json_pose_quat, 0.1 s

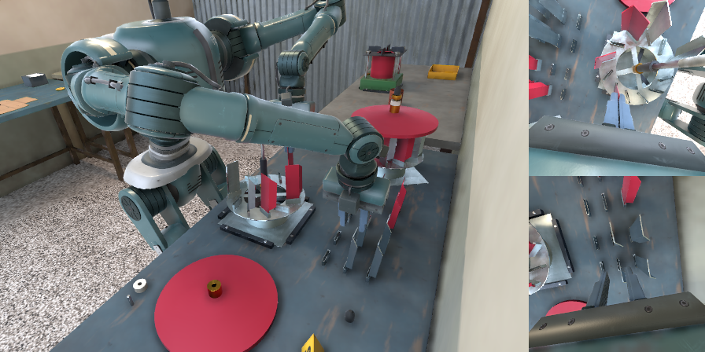R 545 -84 133, -1 21 -98, 100 0 -1, 28. L 323 71 187, 4 -21 -98, -100 -8 -3, 0. Base. Camera 663 -596 561, -46 72 -52, 86 51 -6
{"right": {"position": [0.545, -0.084, 0.133], "rotation": [0.078, -0.705, -0.702, -0.070], "gripper": 0.028}, "left": {"position": [0.323, 0.071, 0.187], "rotation": [0.063, 0.730, -0.674, 0.088], "gripper": 0.000}, "base": [0.000, 0.000, 0.000]}

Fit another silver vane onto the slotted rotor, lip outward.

{"right": {"position": [0.545, -0.084, 0.128]}, "left": {"position": [0.323, 0.071, 0.185]}}
